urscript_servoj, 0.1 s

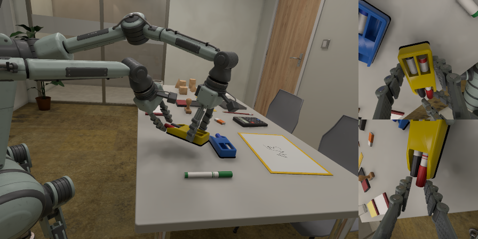R joints 93 -23 -92 53 -74 51 -106, 485 424 80, -1 63 -77, -3 -77 -63, 27. L joints -61 141 37 54 128 -92 1, 605 440 77, -25 0 -97, 0 -100 0, 55. Torso joints 227. Camera 903 -127 352, -51 79 -35, 81 57 10
servoj([1.6308, -0.4095, -1.6051, 0.9289, -1.2849, 0.8984, -1.8562]) # right
rq_move(195) # right
servoj([-1.0730, 2.4598, 0.6382, 0.9480, 2.2424, -1.6082, 0.0103]) # left
rq_move(133) # left
set_torso([0.227])

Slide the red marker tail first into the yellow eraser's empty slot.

servoj([1.6265, -0.4029, -1.5975, 0.9590, -1.3131, 0.8973, -1.8256]) # right
servoj([-1.0701, 2.4599, 0.6380, 0.9489, 2.2423, -1.6107, 0.0109]) # left
rq_move(153) # left
